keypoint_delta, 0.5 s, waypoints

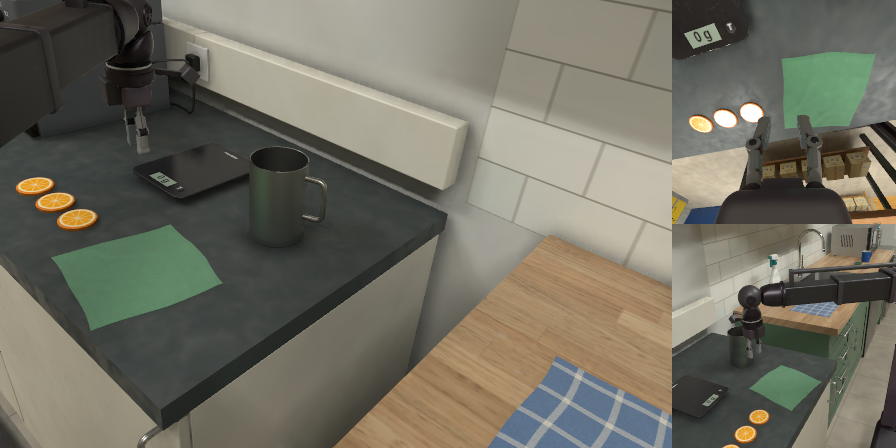R -282 366 782, 0 100 0, 62 -1 -78, 29. Camera 1398, 5 53 85, 100 -9 0

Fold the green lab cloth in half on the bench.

R501628500
